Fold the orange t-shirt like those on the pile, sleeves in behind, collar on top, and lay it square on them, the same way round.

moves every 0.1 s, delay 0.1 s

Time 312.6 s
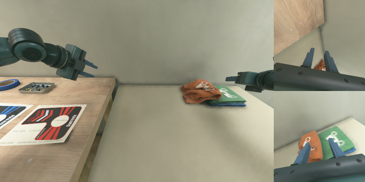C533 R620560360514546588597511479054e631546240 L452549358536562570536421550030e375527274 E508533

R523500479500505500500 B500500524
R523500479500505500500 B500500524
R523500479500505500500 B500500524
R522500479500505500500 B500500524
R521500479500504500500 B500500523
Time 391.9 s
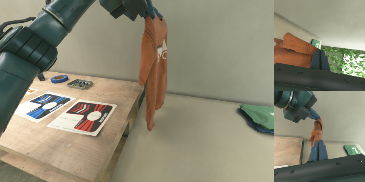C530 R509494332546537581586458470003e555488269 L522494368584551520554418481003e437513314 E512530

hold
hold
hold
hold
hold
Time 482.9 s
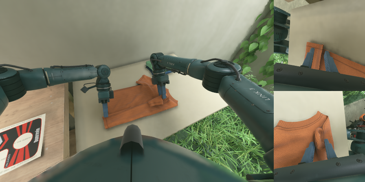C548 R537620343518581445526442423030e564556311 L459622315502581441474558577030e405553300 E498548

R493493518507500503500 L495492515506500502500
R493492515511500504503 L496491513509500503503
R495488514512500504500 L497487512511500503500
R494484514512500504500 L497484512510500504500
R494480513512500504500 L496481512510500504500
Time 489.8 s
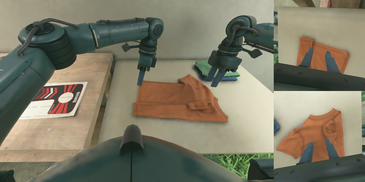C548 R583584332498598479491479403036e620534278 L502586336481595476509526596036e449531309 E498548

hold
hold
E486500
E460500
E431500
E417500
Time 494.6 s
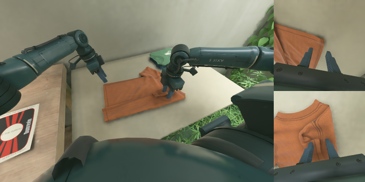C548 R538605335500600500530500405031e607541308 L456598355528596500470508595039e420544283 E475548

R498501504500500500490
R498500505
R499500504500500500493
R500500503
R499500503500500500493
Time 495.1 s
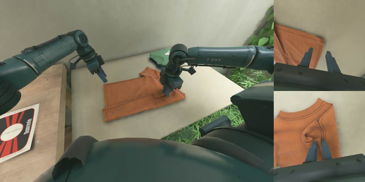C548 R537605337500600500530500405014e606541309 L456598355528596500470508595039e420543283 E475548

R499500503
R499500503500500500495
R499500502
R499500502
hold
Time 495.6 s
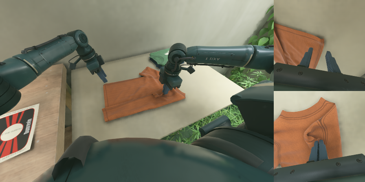C548 R537605338500600500530500405002e605541310 L456598355528596500470508595039e420543283 E475548

hold
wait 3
R500494501499500499500
R499488502498500499500
R498486504497500499500
R498487505497500499500
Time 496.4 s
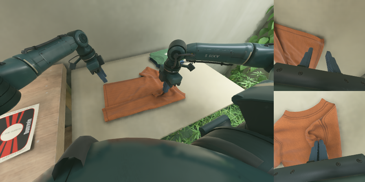C548 R536602339501600498530498405002e605541311 L456598355528596500470508595039e420543283 E475548

R498490506497500499500
R497493506497500499500
R497495508495500498500
R496496509494500498500
R496497510493500498500
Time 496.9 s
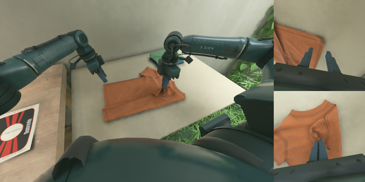C548 R535597343504599489530488405002e599540316 L456598355528596500470508595039e420543283 E475548

R495498511493500498500
R495499512493500497500
R496500511493500497500
R496501510493500497500
R497502509493500497500e483497511 Le500500501
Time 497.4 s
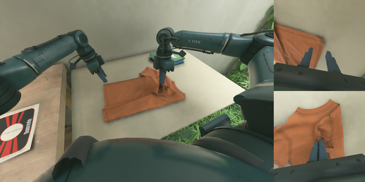C548 R533597349508597477529476407002e593540321 L456598355528596500470508595039e420543283 E475548

R497503508492500497500
R497504507492500498500
R497507507492500498500
R497509507493501497500
R498509506493500497500
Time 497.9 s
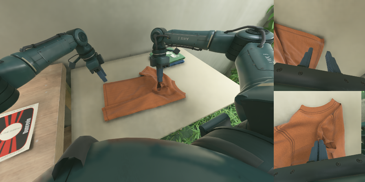C548 R531598353512592463528461412002e583539326 L456597356528596500470508595039e419542283 E475548

R498509505493500498500
R499506503
R500503501499500499500
hold
hold
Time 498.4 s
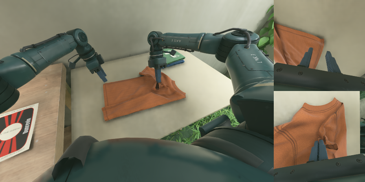C548 R530601355514589456526454415002e577541329 L456597356528596500470508595039e419542283 E475548

R501495498499501500500
R503489495498502500500
R505485493497503499500
R505484493497503499500
R505484493497503499500
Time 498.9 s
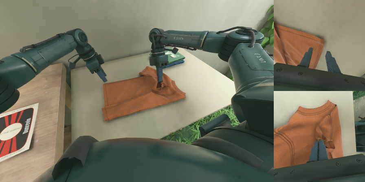C548 R531596352513587453523451416002e579540329 L456597355528596500470508595039e420542283 E475548

R505483493497503499500
R505485494498504499500
R504488495498503500500
R502493497
hold
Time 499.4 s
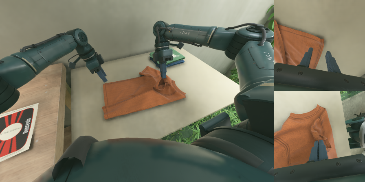C548 R534588349511585449518448417002e583537327 L456597355528596500470508595039e420542283 E475548

hold
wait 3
R497509503500499500500
R495517506
R494520507501498500500
R494518507501497500500
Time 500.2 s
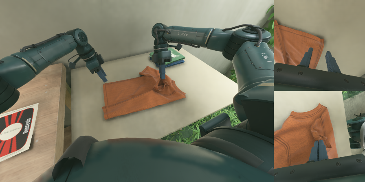C548 R533592350512585449519447417002e581539328 L456597355528596500470508595039e420542283 E475548

R495516506501497500500
R496514506501498500500
R496512505501498500500
R496510504501498500500
R498507503501498501500
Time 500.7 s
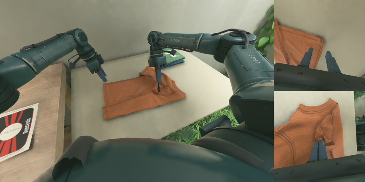C548 R530601354514586451523449417002e575542330 L456597355528596500470508595039e420542283 E475548

R499504502501498501514
R499501502501498500508
hold
hold
R500500500500500500510
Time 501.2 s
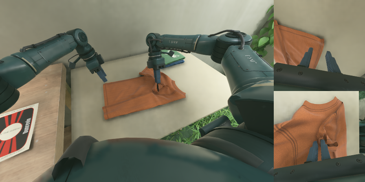C548 R529602355515587452526450417010e574543330 L456597355528596500470508595039e420542283 E475548

R500500501
R499500502501500500509
R498497504503500501500
R497492506505500502500
R497488507506500502500
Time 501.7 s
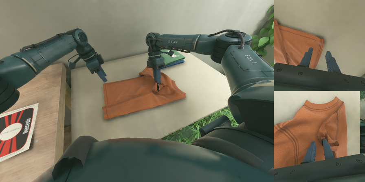C548 R529602356515588454526452416022e574542330 L456597355528596500470508595039e420542283 E475548

R497487507507500502500
R498488504508500503500
R500489500508500503503
R501489496508500503500
R501489493509500503500
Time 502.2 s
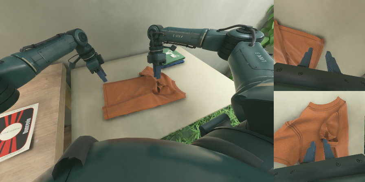C548 R528596358511594466528465411025e579539328 L456597355528596500470508595039e420542283 E475548

R502490490509500503500
R503490487508500503500
R504490484508500503500
R504491483508500503500
R503495489505500502500
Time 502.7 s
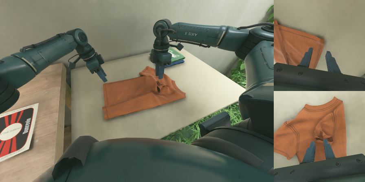C548 R529590352506598483530482406025e590536323 L456597355528596500470509595039e420542283 E475548

R501498496
hold
hold
R498500514500500500503e492495505
R495501527500500500505
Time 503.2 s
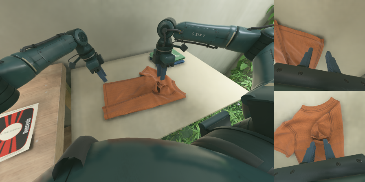C548 R530589349504599487530486405025e593536320 L456597355528596500470508595039e420542283 E475548

R493501532
R494501530501500500503
R494500529
R494500528501500500503
R494500526
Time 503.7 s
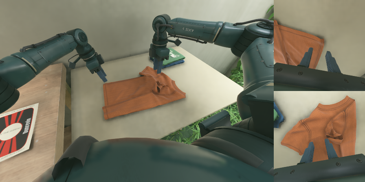C548 R527589365504599487530487405033e584535326 L456597356528596500470508595039e419542283 E475548

R495500525501500500503
R495500524
R495500522501500500503
R495500521
R495501519
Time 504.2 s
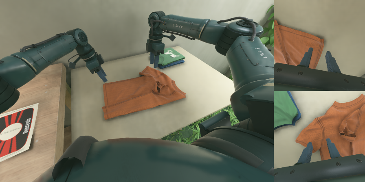C548 R524589378504599488530487405042e574535330 L456597355528596500470508595039e420542283 E475548

R495503518
R495504517
R496507516
R496511515
R496514513
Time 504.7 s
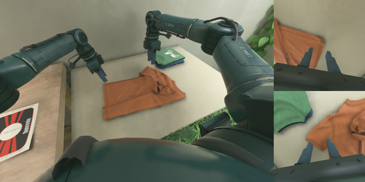C548 R521591388504599488530488405042e561537334 L456597356528596500470508595039e420542283 E475548

R496515512501500500503
R497516512
R497516510
R498510506
hold
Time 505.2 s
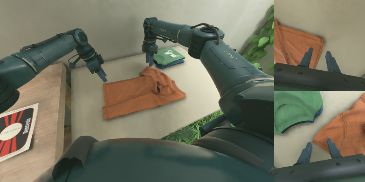C548 R520599394503599489530488405045e554540335 L456597355528596500470508595039e420542283 E475548

hold
hold
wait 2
R499504501 L500506499
R498509502 L499513499
R497511501 L498516499
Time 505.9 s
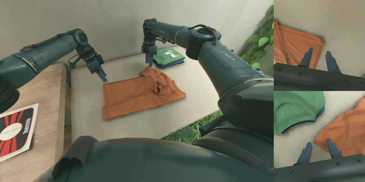C548 R519600395503599489530489405045e553541335 L456598355528596500470508595039e419543283 E475548

R498509501 L499514499
R498508501 L500512499
R499508501 L499511500
R500507501 L499509500
R500506500 L500508500
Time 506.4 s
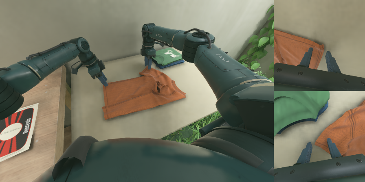C548 R518605395503599489530488405045e550544335 L456605355528596500470508595039e419547283 E475548

R500505500 L501506500
R500505500 L500506500
R500504500 L500505500
R500506500 L500504501
R500506500499500499500
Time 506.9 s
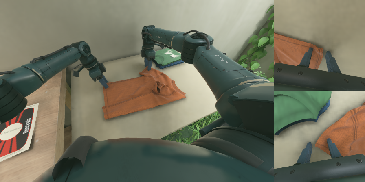C548 R518607396503599489530489405044e550545335 L456608355528596501470508595039e420549283 E475548

hold
hold
R500505500
R500503499499500500492 L500503500499500499495
R501503497 L501503498
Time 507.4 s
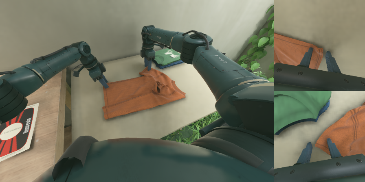C548 R518607396504599489529489405044e549545335 L456608355528596501470508595039e420549283 E475548

R502503495499500500487 L502503496500500500488
R502503494 L502503495
R502502494499500499490 L502503494499500500481
R502502495499500499490 L502503494e497498500
R502502495499500500491 L502503494498500499480
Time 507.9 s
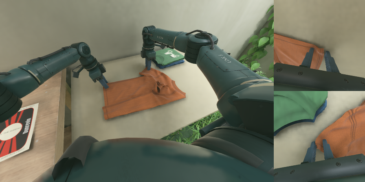C548 R519607394504599489529489405020e553545335 L456609354528596502470507595029e417549282 E475548

R502502496 L502503495
R501501496500500500496 L501503497499500500492
R501501496 L501503497
R501502497500500500495 L501503497
L501503497500500500495
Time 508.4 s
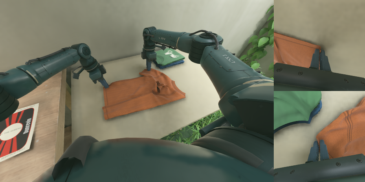C548 R520608392504599489529489405003e556544334 L457609352529596500470509595005e416548281 E475548

R500502499
L500503499
hold
hold
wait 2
R501496500 L498500500501500500500
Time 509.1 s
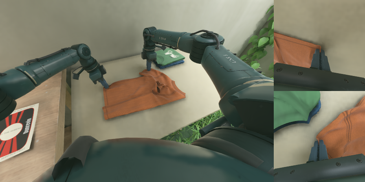C548 R520608391504599489529488405003e557544334 L457609351529596500470509595003e414548281 E475548

R503491501501500500500 L496497500502500501500
R503487502503500501500 L495494500502500501500
R502485501503500501500 L496492500502500501500
R501484500502500501500 L497492500502500501500
R501484499502500501500 L497493500502500501500
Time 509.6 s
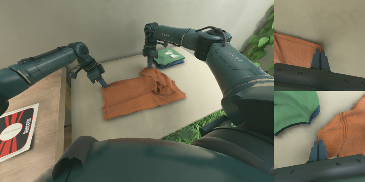C548 R521601391503600492530492405003e562541334 L455606351527596504470505595003e411547280 E475548

R502482497504500501500 L498493500503500501500
R503481494505500502500 L499493499504500501500
R503479489505500502500 L500493498505500501500
R504479486505500502500 L500494498505500501500
R505481484505500502500 L501494497505500501500
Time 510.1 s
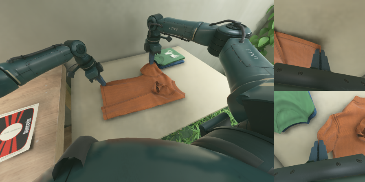C548 R522592388500600500530500405003e570537332 L455603350526596510470498595003e407545278 E475548

R506483483504500502500 L501494496504500502500
R506485481505500502500 L501495495504500502500
R506487479505500502500 L501495494504500501500
R507489478505500502500 L502496494505500501500
R507491476505500502500 L502498495505500502500e493493496
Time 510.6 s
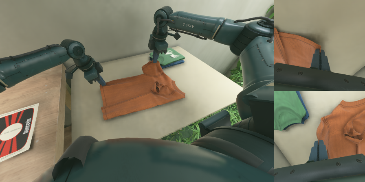C548 R525583377497599510530511405003e584534326 L455600348523596518470490595003e402543275 E475548

R507493475506500502500e525497484 L502500494505500502500
R508495475506500502500 L502499494505500501500
R507499475505500502500 L502500493505500501500
R507503476505500502500 L502501493505500502500
R507506476505499502500 L502501493506500502500
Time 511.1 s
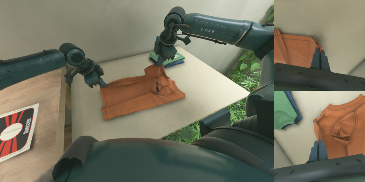C548 R529581364494598521529522407003e597534317 L456600344520594527471480593003e398540272 E475548

R507509477506499502500 L503500492506500502500
R507510478506500502500 L503501492505500502500
R506511480505500502500 L502501493505500502500
R505512483505500502500 L502502494506500502500
R505512485506500502500 L502502494507500502500
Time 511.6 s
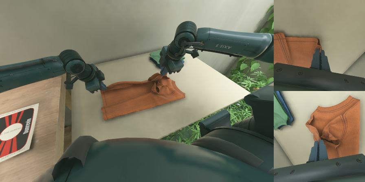C548 R533586352490594531528533410003e607537308 L458600340517591537471469591003e394539269 E475548

R505513486506500502500 L502503494507500502500
R504514486506500502500 L502504494507500502500
R504516487506500502500 L502506494506500502500
R503516489506500502500 L502506494506500502500
R503517490506500502500 L502506495507500502500e498501499
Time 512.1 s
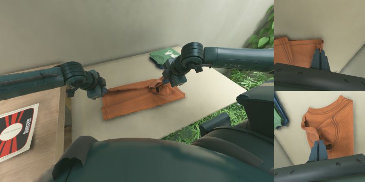C548 R535595345487589543527545415003e614540299 L459602337514586549473456586003e392541267 E475548

R502517492506500502500 L502506495506500502500
R501510495 L502504497504500501500
hold
R500501500
hold
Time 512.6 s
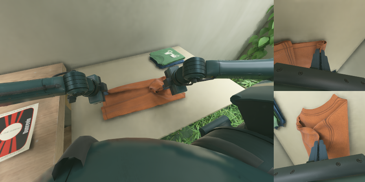C548 R536599342486587548526550417003e615541296 L460604335512583554474450583003e391541266 E475548

hold
R499501497499500500500 L500500499502500502500
R498502494 L500501497504500503500
R497502494498500500500 L501502497504500502500
R497502494498500499500 L501501497504499502500
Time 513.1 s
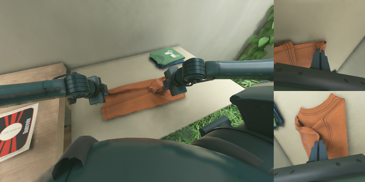C548 R535600341486587547526549417003e615541297 L460604335510582557475447581003e391541266 E475548

R498502495498500499500 L501501498504499502500
R499502496498500499500 L501500498504499502500
R499501497498500499500 L500500499504499503500
R499500497498500500515 L500500499504500503514
R500500498498500500508 L501501499503500501508
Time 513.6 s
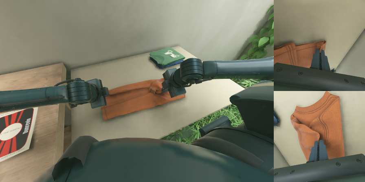C548 R534601339487589543527545415003e614541299 L460604334506578563476440576003e391543266 E475548

R501500499498500500517 L500501499501500500517
L500500499
R501500498499500499510 L501499498500500500512
R502499494496500498500 L502499493499500500500
R504499490492500497503 L503499489498500500503
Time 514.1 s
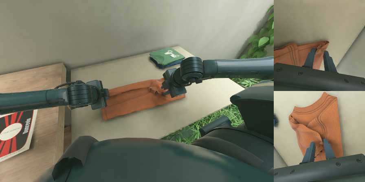C548 R535601337488591539527540413025e614541299 L460604332506577564477439576025e391543266 E475548

R505498488490500497500 L504497488498500499500
R505496488490499497500 L504496488497500499500
R503494493492498497500 L502495492494500500500
R501493497493497497503 L501493496491500501503
R499491499494496497500 L500490498490500501500
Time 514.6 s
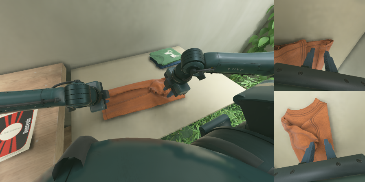C548 R537599332492597524531525408031e614541299 L462602327506581558476445580031e391542266 E475548

R499487499494495497500 L500488498490501501500
R499484499494495497500e494494507 L500484498490501501500
R498482501494495497503e493492508 L500481499489500501503
R497481502494496497500e492492510 L500479498489500502500
R497479503494496497500 L501477498490501501500
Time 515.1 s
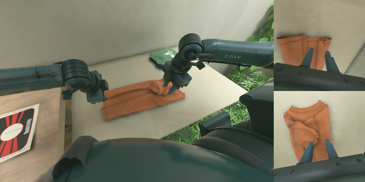C548 R536590332496599511541512409034e610538305 L462594326504592539478463590034e394532269 E475548

R497476504494496497500 L502473498490501501500
R497476505495496498500 L501473499490501501500
R498485504497497499500 L501483499
L500494500498500500500
L500500500
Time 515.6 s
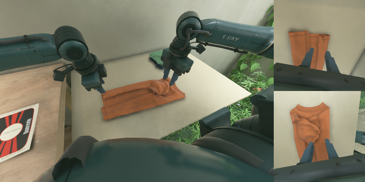C548 R534581334498600503546504411034e606535309 L462583325503596527480474594034e397527270 E475548

hold
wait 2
R499500500 L499500500
R498500500 L498500499500499500500 B500500498
R496500501500499500500 L496500499 B500500495
R494500502500498500500 L494500498500498500500 B500500492
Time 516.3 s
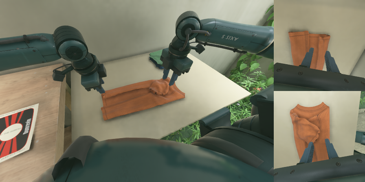C548 R534581334498600504546504411034e606535309 L462583325503596527479474594034e397527270 E475548

R492500502500498500500 L493500497500498500500e495497495 B500500490
R490500503500498500500 L491500497500498500500e496495495 B500500488
R489500503500497500500 L490500496500497500500e494497494 B500500486
R487500503500496500500 L489500495500496500500 B500500484
R486500503500496500500 L488500494500496500500 B500500483
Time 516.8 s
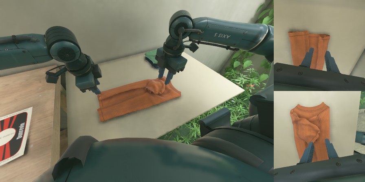C548 R529581335498600503550504414034e602534313 L457583323502596527475474593034e394525266 E475548

R485500503500496500500 L486500494500496500500 B500500481
R483500503500496500500 L485500493500496500500 B500500479
R482500503500496500500 L485500493500496500500 B500500478
R482500503500496500500e484495511 L485500492500496501500 B500500478
R482500503500495500500e485494510 L484500491500495501500 B500500477
